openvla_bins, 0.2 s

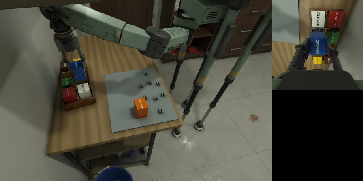R -276 -119 687, 0 66 75, -93 27 -24, 49. Base. Camera 1410, 1 -66 -75

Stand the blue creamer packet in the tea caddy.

128 138 140 128 129 129 103 128 128 128
